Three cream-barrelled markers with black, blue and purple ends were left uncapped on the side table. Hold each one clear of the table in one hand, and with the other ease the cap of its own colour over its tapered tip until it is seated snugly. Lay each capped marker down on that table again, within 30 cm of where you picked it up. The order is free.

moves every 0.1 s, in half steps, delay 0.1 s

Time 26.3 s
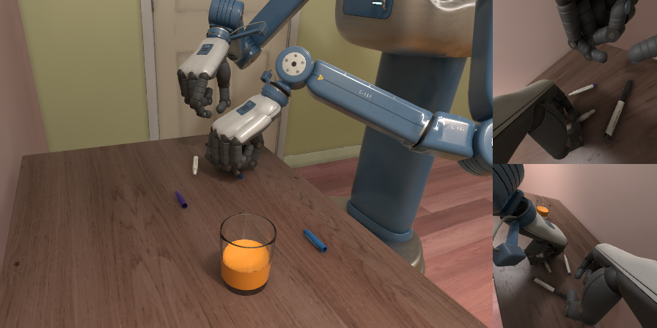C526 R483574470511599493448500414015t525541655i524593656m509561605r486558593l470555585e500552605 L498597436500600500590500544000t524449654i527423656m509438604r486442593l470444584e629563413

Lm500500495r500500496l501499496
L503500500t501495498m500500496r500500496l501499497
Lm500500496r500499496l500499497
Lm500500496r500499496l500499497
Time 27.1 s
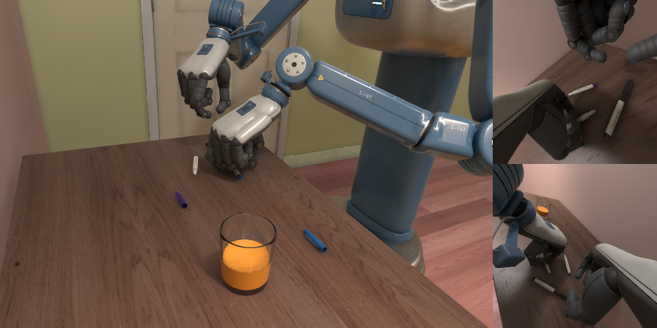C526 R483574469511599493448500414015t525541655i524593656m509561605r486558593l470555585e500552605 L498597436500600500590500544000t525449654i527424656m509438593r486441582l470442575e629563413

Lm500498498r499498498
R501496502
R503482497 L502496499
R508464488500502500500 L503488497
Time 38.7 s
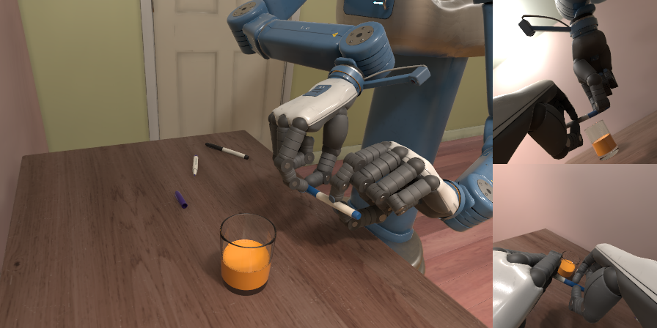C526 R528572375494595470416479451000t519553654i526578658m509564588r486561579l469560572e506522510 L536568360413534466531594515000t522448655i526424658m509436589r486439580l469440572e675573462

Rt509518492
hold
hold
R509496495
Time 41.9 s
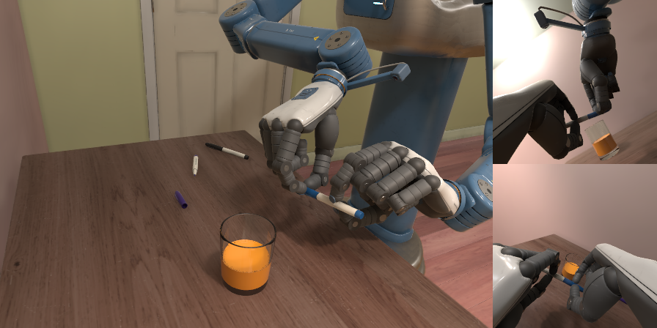C526 R527573374501593462421478442000t523553654i526577657m509564588r486561579l469560572e500523517 L536568360413534466531594515000t523448655i526424658m509436589r486439580l469440572e675573462

hold
hold
hold
hold
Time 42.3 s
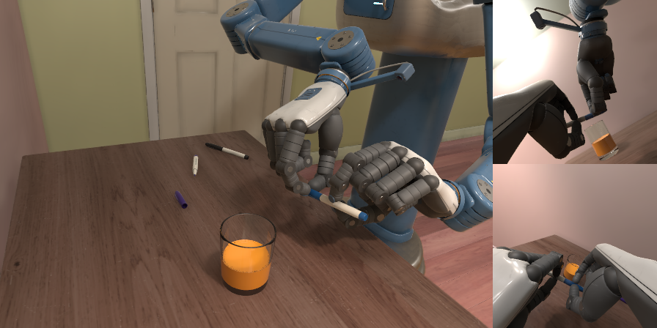C526 R528572373502592462422478442000t524553654i526578658m509564588r486561579l469560572e501523516 L536569360412534466531594515000t527448655i526424658m509436589r486439580l469440572e675573462

R504496502
R501496504
R499498506
R498498507
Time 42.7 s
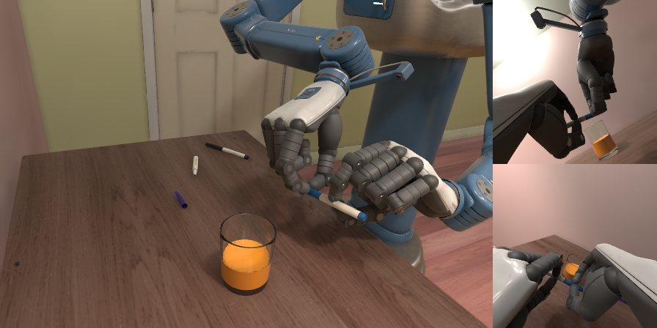C526 R528572373502592462422478442000t525553655i526577657m509564588r486561579l469560572e500523516 L536568361412534466531594515000t527448655i526424657m509436589r486439580l469440572e675573462

R498498507
R498498507
R499498506
hold
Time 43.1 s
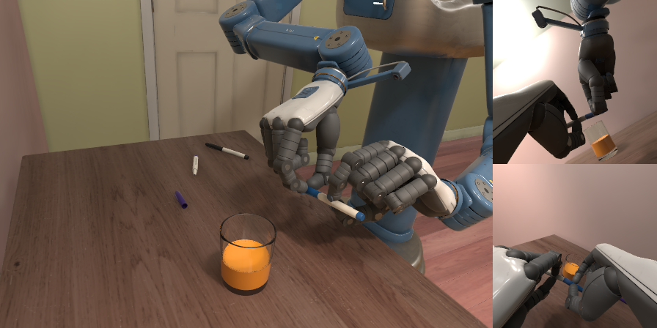C526 R528572374502592462422478442000t527553655i526577657m509564588r486561579l469560572e500524517 L536568361412534466531594515000t528448655i526424657m509436589r486439580l469440572e675573463

hold
R498498501501492502500 Lt501479489
R497496497503482503500 Lt500484492i503515491
R496496495502478506500 Lt500494497i501506497
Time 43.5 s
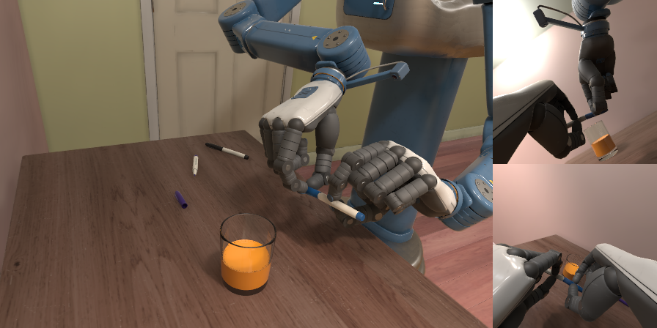C526 R527572374503593463424477439000t527553655i526577657m509564588r486561579l469560572e499523518 L536568361412534466531594515000t527448655i526424657m509436589r486439580l469440572e675573463

R497494497502480506500e481478502 Lt501500500i499500500
R499496498501486502500t502518492i505478484 Lt501501500i498500500
R500496500499492498500 Li500499500
L498498501t500501499i500498499
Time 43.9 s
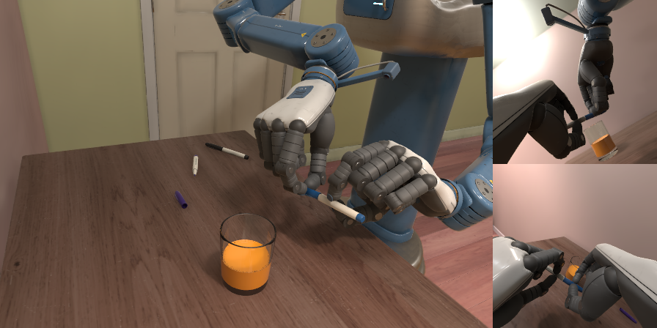C526 R527572373504594465434476429000t527553655i526577657m509564588r486561579l469560572e495519519 L536568361412534466531594515000t527450656i526424658m509436589r486439580l469440572e675573463

R503496503497498500500 L496500501t500503499i499496499
L493500498t500506499i499491499m500502504r500501502l501502503
L493500495t498506500i499491500m500503506r500505505l501503504
L495500497t498502500i500496500m500503511r500503508l501503508
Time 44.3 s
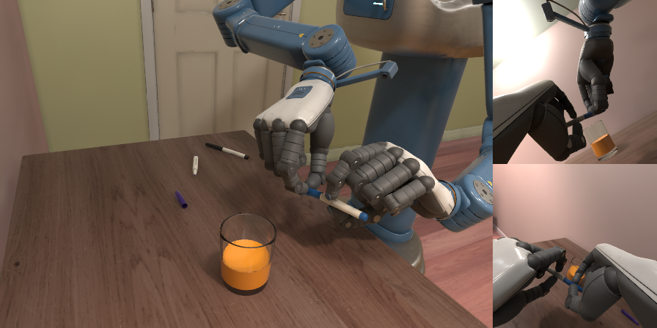C526 R527572373505593464435476428000t527553655i526577657m509564588r486561579l469560572e495520519 L534569360412534466531594515006t527454654i525417657m509437592r486440581l469442574e674574462

Lt498499500m500500509r500501505l500501505
Lt499498500i500502500m500499508r500500503l501500503
Lt499495500i500502500m500499506r500500506l501501505
Lt499494500i500505500l501501505
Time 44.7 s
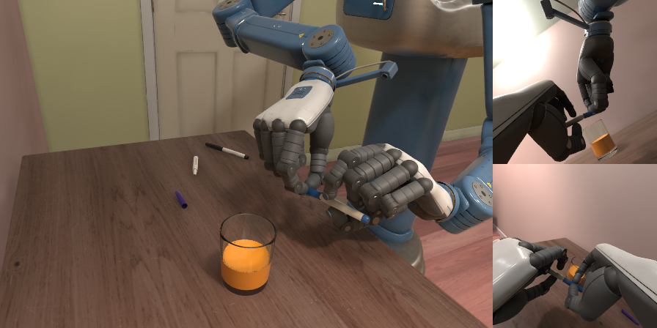C526 R527572373505593464435476428000t527553655i526577657m509564588r486561579l469560572e495520520 L534569360412534466531594515006t525454655i525415657m509439603r486443588l469444580e673574462

Li501505500
Lt500497500i501506500
Lt500502500i500506500
Lt501495497i501507496m500500498r500500499l500499498
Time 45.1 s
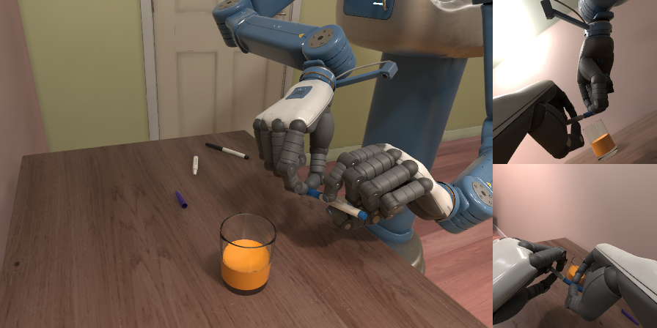C526 R527572373505593464434476428000t527553655i526577657m509564588r486561579l469560572e495520520 L534569360412534466531594515000t524450655i526420658m509438606r486443593l470445585e673574462

Lt502486493i502512492m500501495r500500496l501500496
Lt503479489i504517488l501499496
Rt501518492i505478483 Li503516490m500500495r500500496l501499496
Lt503480491i504517490m500500495r500500496l501499496
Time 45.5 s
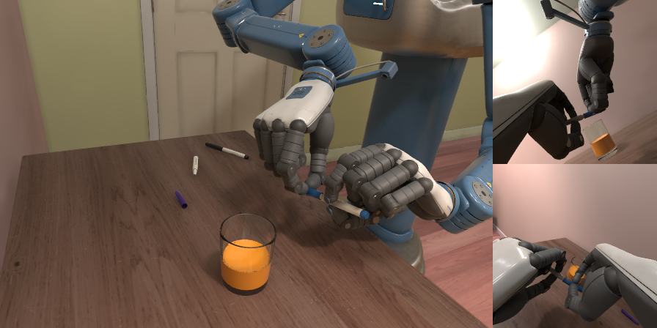C526 R527572373505593464435476428000t527553655i526577657m509564588r486561579l469560572e495520520 L534569360412534466531594515000t525448653i526422656m509439601r486443590l470444581e673574462

Lm500500495r500499496
Lt502481491i501518489m500500496r500499496l500499497
Lm500500496r500499496l500499497
Lm500500496r499499496l500499497
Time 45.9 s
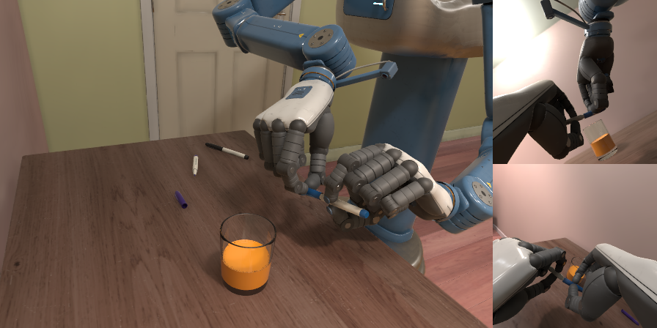C526 R527572373505593464435476428000t527553655i526577657m509564588r486561579l469560572e495520520 L534569360412534466531594515000t524448653i526422656m509439595r486442584l470443576e673574462

hold
R501496504503506500500 Lm500499497r499499497l500499498
R504496505504512502500
R505496503504514502500 Lm500498498r500498498
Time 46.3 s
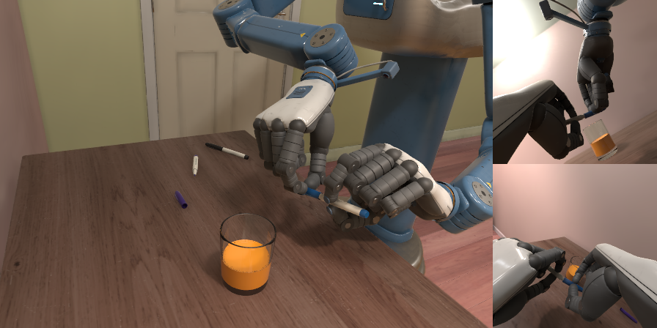C526 R527572373504593465432477430000t527553655i526577657m509564588r486561579l469560572e495520519 L534569360412534466531594515000t524448653i526422656m509438590r486441581l469441573e673574462

R505496503504512502500
R503496503504508502500
Rt500518492
hold
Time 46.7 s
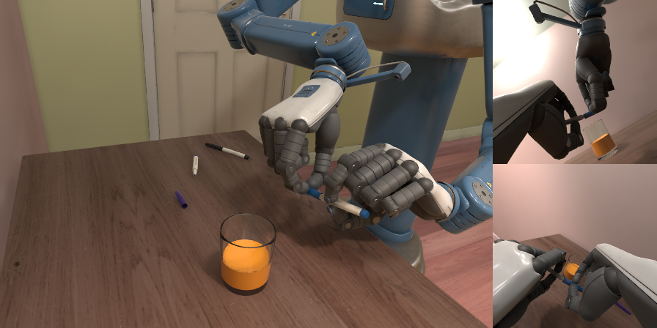C526 R527572373501594467428478435000t527553655i526577657m509564588r486561579l469560572e498520516 L534569360412534466531594515000t524448653i526422656m509437589r486440580l469441573e673574462

hold
R501500504493504495500
R501502504488508489500e503520513
R504504502486510486500
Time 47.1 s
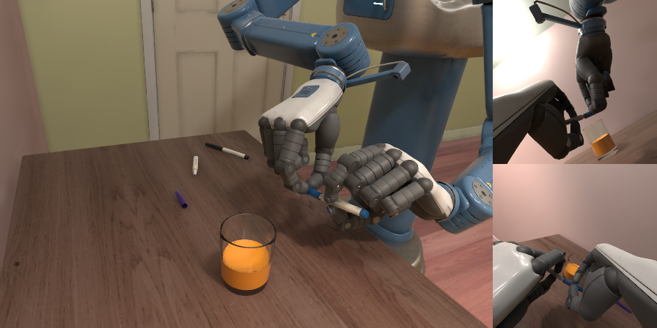C526 R527572373502593464426478437000t526553655i526577657m509564588r486561579l469560572e498521516 L534569360412534466531594515000t524448653i526422656m509437589r486440580l469441573e673574462

R509502498486510488500
R509500495491506495500
R509496495
R508494494499500498500
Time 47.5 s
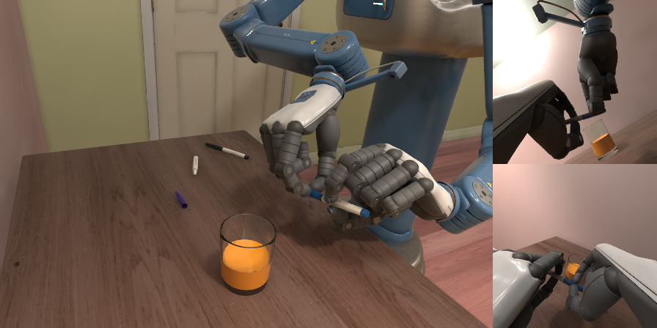C526 R529573372506590457421478443000t526553655i526577657m509564588r486561579l469560572e500526519 L534569360412534466531594515000t523448653i526422656m509437589r486440580l469441573e673574462

R509494492
R511494491
R512492490
R514490489 L496498508
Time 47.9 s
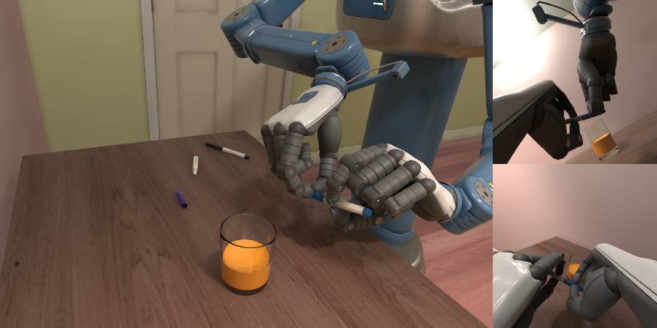C526 R530573371507590457421479443000t524553655i526578657m509564588r486561579l469560572e501526518 L535569359412534466531594515000t522447653i526422656m509437589r486440580l469441573e674574461

R516490487e512490480
R517490486e511488478
R517490486
R517490489t504520489i505480487
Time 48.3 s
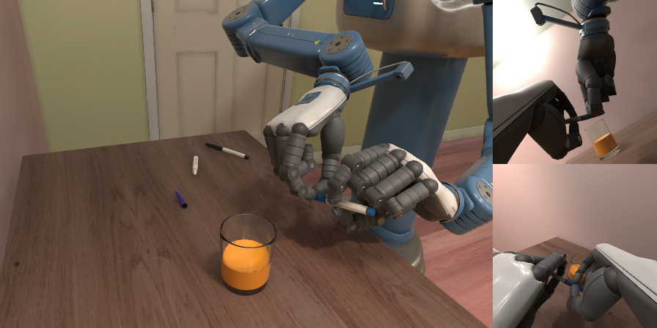C526 R530572369507590457420479443000t523553655i526578658m509564588r486561579l469560572e502525516 L535569358412534466531594515000t521447653i526422656m509437589r486440580l469441573e674573461

hold
hold
hold
R507492499
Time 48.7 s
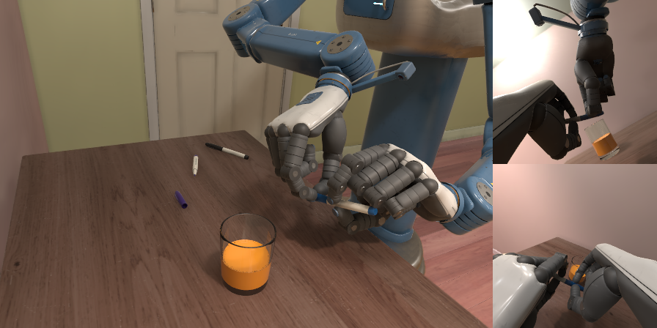C526 R531572369507590457420479443000t522554654i526578658m509564588r486561579l469560572e502525516 L535569359412534466531594515000t520447652i526422656m509437589r486440580l469441573e674574461

R504494505
R502494509
R500496510
R496498511
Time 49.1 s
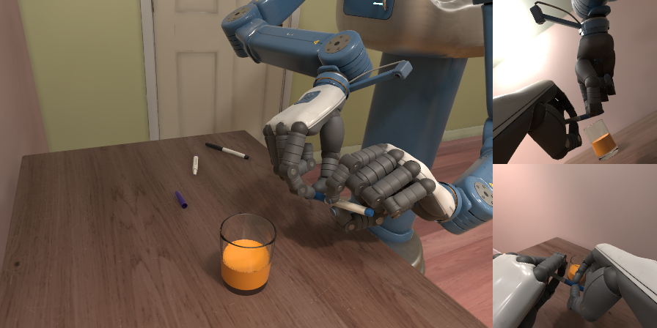C526 R530572370507590456421479443000t523554654i526578658m509564588r486561579l469560572e502526517 L534569359412534466531594515000t521447653i526422656m509437589r486440580l469441573e674574461

R495500509
R496498508
hold
R498498504
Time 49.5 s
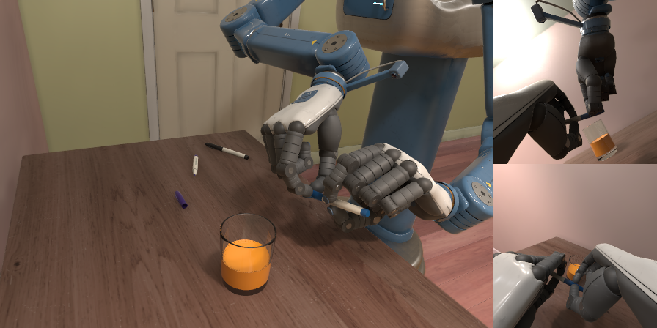C526 R530572372507590457421479443000t524553655i526578658m509564588r486561579l469560572e501526519 L534569360412534466531594515000t522447653i526422656m509437589r486440580l469441573e673574462

hold
Rt502518490i504481487 Lt504486494i503514492
Rt501514492i503484490 Lt501495498i501505497
Rt501512494i503487492 L500496503t500501500i500501500
Rt500510495i502488493 Li499500500
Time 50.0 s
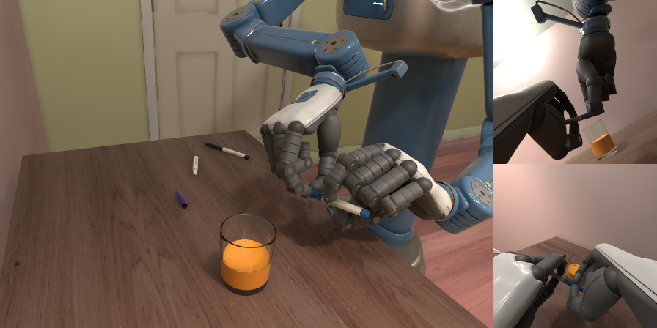C526 R529572372507590457421479443000t524553655i526578658m509564588r486561579l469560572e501526519 L534569360412534466531594515000t521448653i526421657m509437589r486440580l469441573e673574462

Rt500509496i502490494 L500496503i500499500
Rt500508496 L498498504t501500499i500499499
Rt500507496i502491495 L499498506t501502499i500497499
Ri502492495 L505494503t501507501i499491499m500501505r500501502l500501502
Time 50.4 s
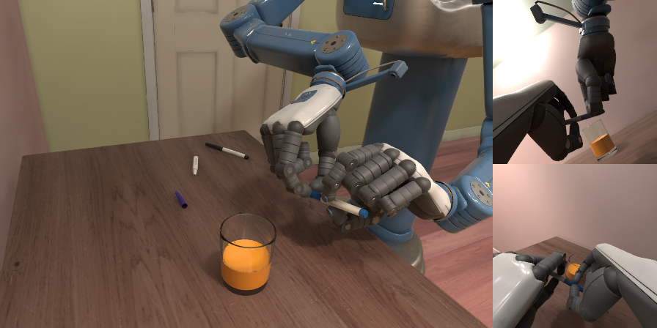C526 R529573372507590457421479443000t524553655i526578658m509564588r486561579l469560572e500526519 L533569360412534466531594515001t521450653i526420656m509437589r486440580l469441573e673574462

R499498506t500507497 L516492500499502498500t502513504i498488500m500502509r500501505l501504504
R491500518504504499500 L536486497498506494500t502511502m500502510r500504507l501502507
R479504535509508498500t500506497e490496510 L551480493497510490500t501504500m499500509r500502509l501501504e566466455
R461516554513514497500e483498521 L542480492495516481500t501498499m499499507l501500503e570454431
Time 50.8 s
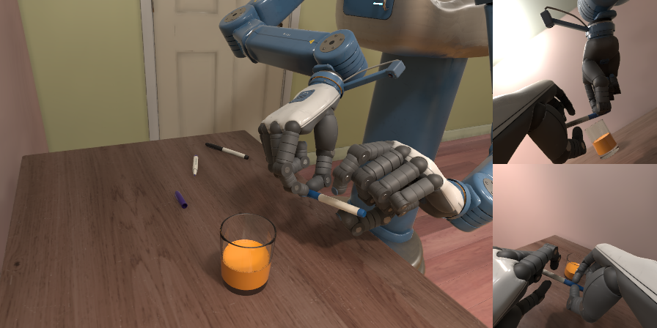C526 R528573374507591459419481444000t523553654i526578658m509564588r486561579l469560572e500526519 L539568360413536468534593513018t524462655i524408656m509439599r486443586l469444578e678572460

R445528569518520493500e481504528 L526486494493522475500r500499505l500500502e565446409
R439538574521522494500i501493496e483508529 L509490495493524472500r500500503l500500502e559436388
R439542574521522494500t500506498e486508527 L497494497493524472500t500499500i500501500m500500501r500500503l500500502e552426376
R443546569521520494500e489510524 L490496498493524472500m500500501l501500502
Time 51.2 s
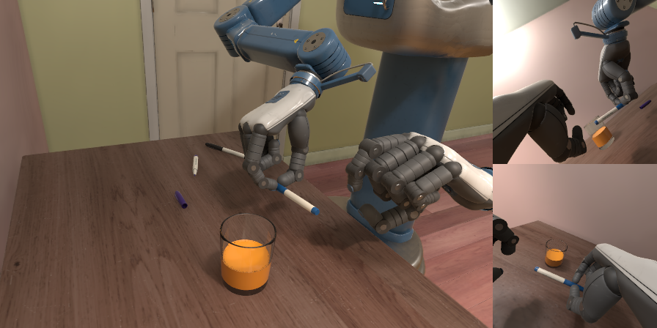C526 R516580389505595469411490455000t523552654i526578658m509564588r486561579l469560572e496527526 L543566359416551479552586502016t524460655i524407656m509438604r486443593l469444581e693560442

R449550564519518495500e493510521 L484496500493524472500l501500503
R457548552516516497500e498510514 L478498502493526472500
R470542539512512498500e502510509 L476498502493526472500
R482536525509508498500 L473500501492524471500
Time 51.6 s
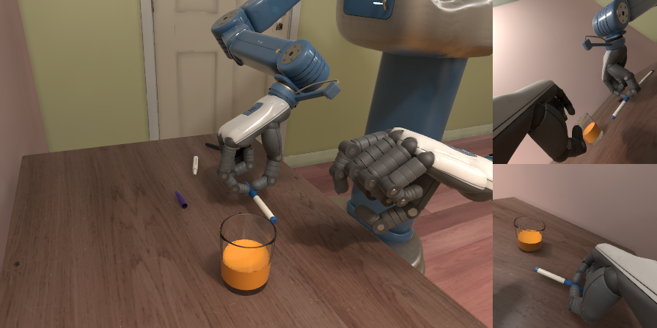C526 R506591402505598480406498466000t523552654i526578658m509564588r486561579l469560572e493530532 L539567359426567491567573486015t524459655i524407656m509438605r486443594l470444584e700541414

R488528514 L470498504493524472500
R496518508 L475498504495520478500
R499510506t500505498i501494497 L485498504496512485500
Rt500502499i500498499 L495496504497506493500
